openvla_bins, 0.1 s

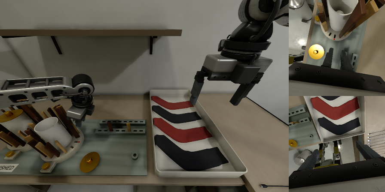R 203 12 280, 0 82 58, 100 1 -2, 110. L -294 118 445, -40 75 53, 0 -58 82, 22. Base. Camera 547, 0 -82 -58

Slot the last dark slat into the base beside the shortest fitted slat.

128 128 128 128 128 128 255 144 128 139 128 124 134 52 128 128 128
